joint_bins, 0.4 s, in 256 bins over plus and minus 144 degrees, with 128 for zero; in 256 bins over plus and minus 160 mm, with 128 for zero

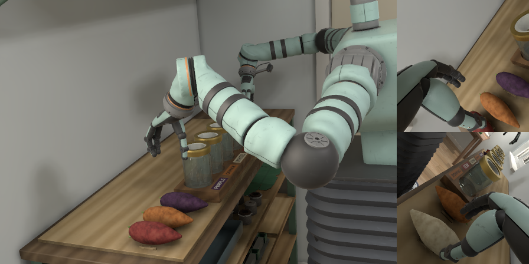R joints 47 81 -44 84 152 -92 -57, 451 -381 92, 0 0 -100, -2 100 0, 64, tips 13 1 105, 18 77 106, 3 78 105. L joints 10 75 16 122 106 -94 45, 418 374 194, -1 -2 -100, -97 26 1, 65, tips 13 0 104, 18 -78 105, 4 -77 105. Torso joints 257. Base. Camera -17 1247 539, 37 -88 -30, -93 -36 -9

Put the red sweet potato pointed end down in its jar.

128 128 128 128 128 128 128 201 128 128 128 128 128 128 128 128 128 131 123 127 119 136 125 107 186 128 127 128 128 129 128 128 129 128 128 128 128 128
